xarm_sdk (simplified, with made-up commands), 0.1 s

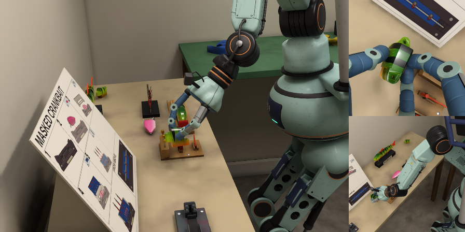R 415 398 945, 68 15 -72, 15 -99 -7, 18, tips 0 -32 146, 7 5 146, -9 5 147. Base. Camera 478 1419 1398, -5 -93 -38, -100 8 -6
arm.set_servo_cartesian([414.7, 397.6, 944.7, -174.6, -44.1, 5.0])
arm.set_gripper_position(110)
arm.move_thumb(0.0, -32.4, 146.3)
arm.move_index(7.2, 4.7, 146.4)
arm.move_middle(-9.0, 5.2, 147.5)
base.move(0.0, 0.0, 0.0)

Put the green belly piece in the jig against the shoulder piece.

arm.set_servo_cartesian([412.5, 360.0, 948.9, -169.3, -41.4, -20.6])
arm.set_gripper_position(21)
arm.move_thumb(0.0, -26.9, 145.2)
arm.move_index(4.3, -0.7, 143.9)
arm.move_middle(-8.1, 3.8, 146.9)
base.move(0.1, 0.0, 0.0)
